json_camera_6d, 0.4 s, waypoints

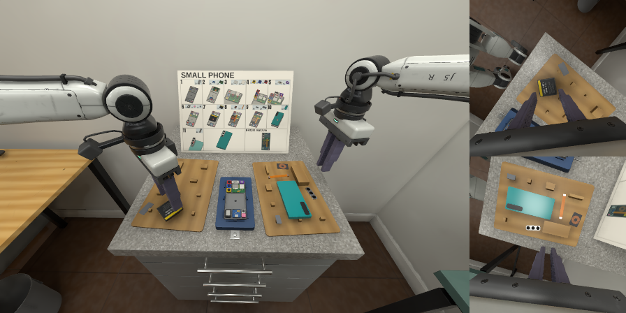R 273 26 515, 0 76 65, -14 -64 76, 14. L -167 105 436, 0 77 64, -70 -46 55, 57. Base. Head 0 40. Camera 419, 0 -76 -64
{"right": {"position": [0.273, 0.026, 0.515], "rotation": [-0.990, 0.087, -0.107, -0.138, -0.639, 0.757], "gripper": 0.014}, "left": {"position": [-0.167, 0.105, 0.436], "rotation": [-0.713, 0.452, -0.536, -0.701, -0.455, 0.548], "gripper": 0.057}, "base": [0.000, 0.000, 0.000], "head": [0.000, 0.700]}

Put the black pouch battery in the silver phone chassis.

{"right": {"position": [0.273, 0.026, 0.515], "rotation": [-0.990, 0.087, -0.107, -0.138, -0.639, 0.757], "gripper": 0.014}, "left": {"position": [-0.177, 0.130, 0.443], "rotation": [-0.707, 0.452, -0.545, -0.707, -0.456, 0.540], "gripper": 0.057}, "base": [0.000, 0.000, 0.000], "head": [0.002, 0.700]}
